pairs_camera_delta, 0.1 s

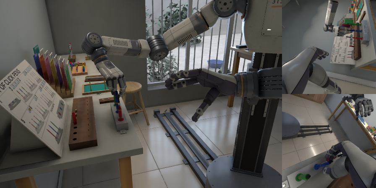R -101 -5 865, 4 92 39, 77 22 -60, 24, tips 15 27 125, 24 66 125, 6 66 125, -10 40 66, -21 39 60. L 114 19 572, -81 58 4, 49 72 -49, 96, tips 15 12 123, 21 -106 124, 4 -106 125, -13 -107 122, -28 -104 102. Base. Camera 453, -4 -92 -39

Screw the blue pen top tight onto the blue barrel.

R: position x=-1 y=-1 z=+0 grip=-2 thumb thumb_x=+0 thumb_y=+3 thumb_z=+0 index index_x=+0 index_y=-2 index_z=+0 middle middle_x=+0 middle_y=-3 middle_z=+0 ring ring_x=+0 ring_y=+0 ring_z=+0 little little_x=+0 little_y=+0 little_z=+0 | L: position x=+0 y=+0 z=+0 | base forward=+0 left=+0 turn_left=+0.0
